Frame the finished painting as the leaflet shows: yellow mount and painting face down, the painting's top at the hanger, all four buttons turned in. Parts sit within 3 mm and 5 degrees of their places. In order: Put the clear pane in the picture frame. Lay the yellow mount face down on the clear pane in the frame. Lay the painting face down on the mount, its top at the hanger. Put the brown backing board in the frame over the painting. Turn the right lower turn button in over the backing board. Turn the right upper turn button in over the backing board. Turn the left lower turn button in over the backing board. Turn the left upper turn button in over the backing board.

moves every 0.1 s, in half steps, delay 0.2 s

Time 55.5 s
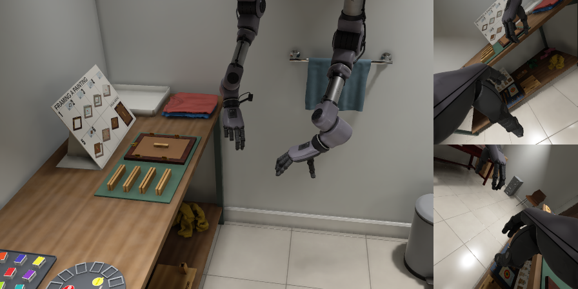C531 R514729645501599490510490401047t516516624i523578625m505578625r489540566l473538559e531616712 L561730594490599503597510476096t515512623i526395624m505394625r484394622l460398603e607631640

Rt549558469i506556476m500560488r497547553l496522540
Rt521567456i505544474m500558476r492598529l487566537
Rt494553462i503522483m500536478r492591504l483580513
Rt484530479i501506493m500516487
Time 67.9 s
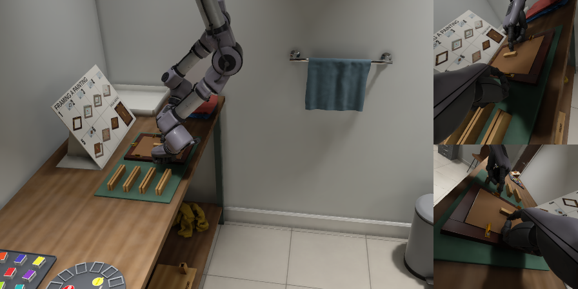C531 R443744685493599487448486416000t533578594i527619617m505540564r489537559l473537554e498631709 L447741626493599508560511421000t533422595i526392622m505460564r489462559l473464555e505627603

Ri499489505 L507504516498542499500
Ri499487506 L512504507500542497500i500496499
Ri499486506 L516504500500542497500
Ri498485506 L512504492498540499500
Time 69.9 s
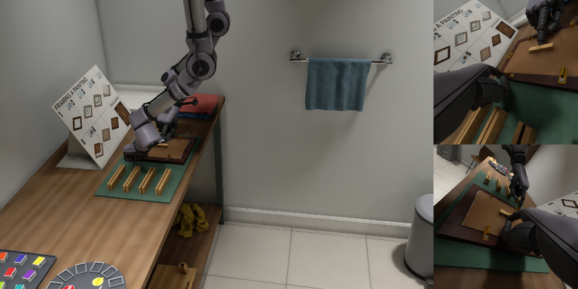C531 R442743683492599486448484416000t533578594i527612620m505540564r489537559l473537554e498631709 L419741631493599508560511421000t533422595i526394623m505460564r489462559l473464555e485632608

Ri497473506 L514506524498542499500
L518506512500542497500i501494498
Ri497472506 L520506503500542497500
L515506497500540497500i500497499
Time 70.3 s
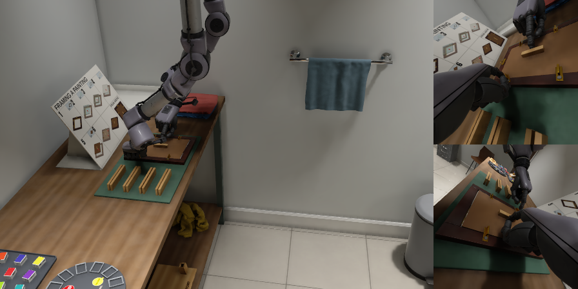C531 R442743683492599485448484416000t533578594i527612621m505540564r489537559l473537554e498631709 L419741635495599509539511408000t533422595i526390621m505460564r489462559l473464555e478633609

L513504497500538497500
R508510509i497471506 L499498502500530497500i500501500
R510490510514502496500 L484488510i500502501
R510484510 L479482514i500502501
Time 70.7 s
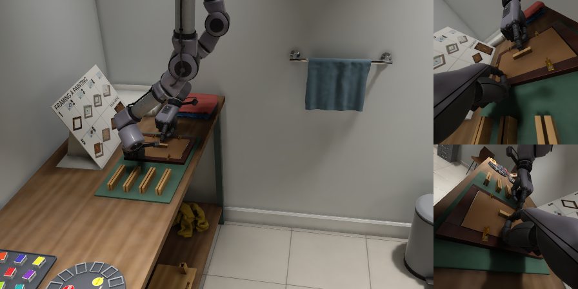C531 R442743683492599486449484416000t533578594i526610622m505540564r489537559l473537554e499631709 L418741634497599510518511402000t533422595i527387620m505460564r489462559l473464555e470632608

R508492509i498477503 L484488510i500502501
Ri499486501
R503504503i499491500
Ri500497500 L502500501
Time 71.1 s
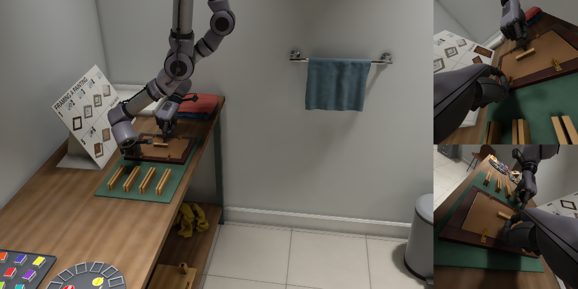C531 R443740684494599489448487416000t533578595i524589627m505540564r489537559l473537554e503630706 L415739636498599510514510402000t533422595i527389621m505460564r489462559l473464555e468632609

R505500504 L500494500
R505486504i500501500 L501482498
R506466512i500502499 L506466492
R507444529i501513498 L513448480
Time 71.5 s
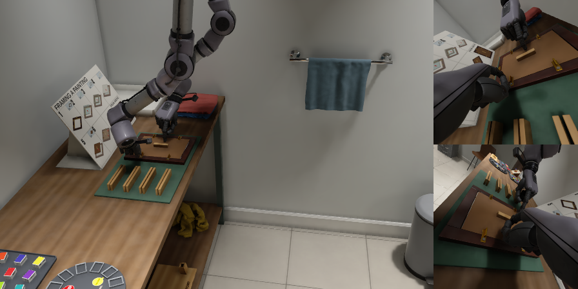C531 R443739685494599491448489416000t533578595i524588626m505540564r489537559l473537554e505629706 L415737636499599510514510402000t533422595i527389621m505460564r489462559l473464555e470632609

R513430554i501515497 L524434460
R519424579501500498500i501514497 L536428439
R521426592501500498500i501511497 L543430427
R522428594503500500500 L546432424
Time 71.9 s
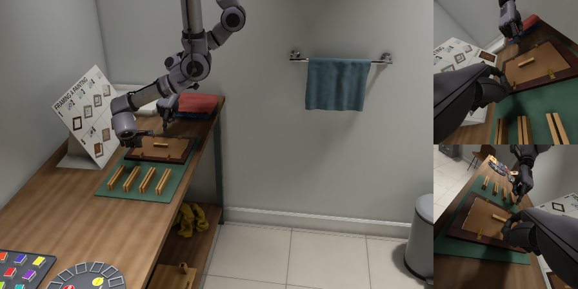C531 R446725695495599492447490416000t533578595i526603624m505540564r489537559l473537554e517625711 L420724628498599510514510402000t533422595i527389621m505460564r489462559l473464555e485632604

R519440582 L538442433
R513458557i500501499 L526460454
R505474535 L514476473
R502490514 L506490489
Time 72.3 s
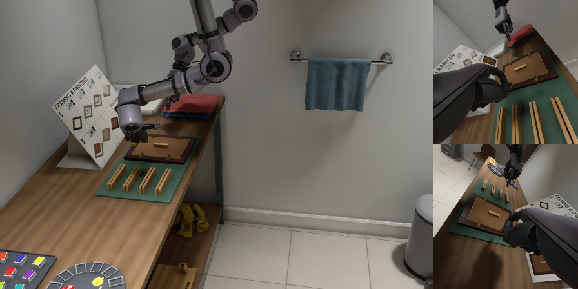C531 R449713711495600493447491415000t533578595i526610622m505540564r489537559l473537554e526619726 L427712615498599510514510401000t533422595i527389621m505460564r489462559l473464555e498629592

L502498494500502500500
R500500500501500498500
hold
R500500500
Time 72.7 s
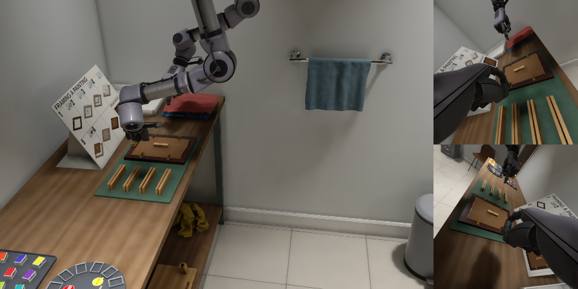C531 R450711713495600493447492415000t533578595i526610621m505540564r489537559l473537554e527619728 L428711614498599510513510401000t533422595i527389621m505460564r489462559l473464555e500628589

hold
hold
hold
hold
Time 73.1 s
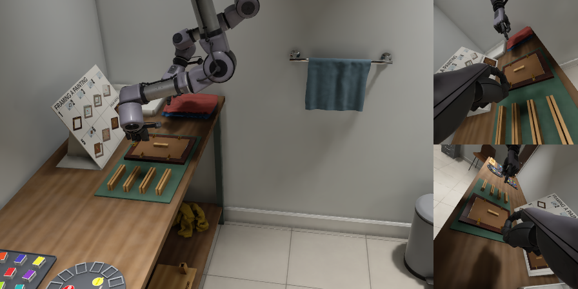C531 R450711713495600493447492415000t533578595i526610621m505540564r489537559l473537554e527619728 L428711614498599510513510401000t533422595i527389621m505460564r489462559l473464555e499628590

hold
hold
hold
hold
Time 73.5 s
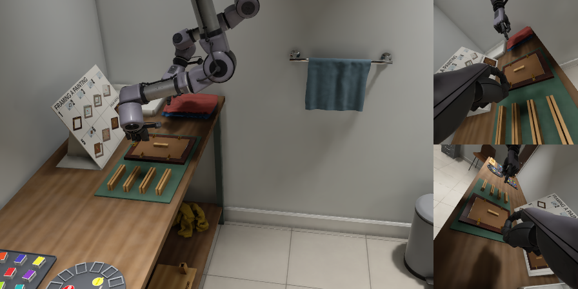C531 R450711713495600493447492415000t533578595i526610621m505540564r489537559l473537554e527619728 L428711614498599510513510401000t533422595i527389621m505460564r489462559l473464555e499628590

done
